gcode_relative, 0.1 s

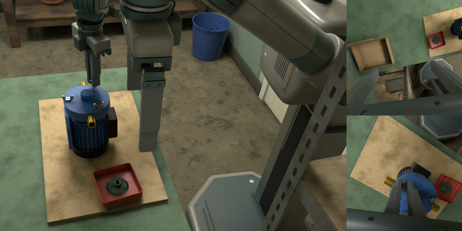R 677 -48 1059, -1 0 -100, -48 88 0, 13. L 621 452 1374, 0 0 -100, 0 -100 0, 128. Camera 698 886 1761, -21 -72 -66, -97 20 9

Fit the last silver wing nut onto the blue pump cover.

T1 G91 G1 X-0.1 Y-0.1 Z0.0 A0.3 B-0.4 C-0.2 S0.3
T2 G91 G1 X-0.4 Y-0.3 Z0.3
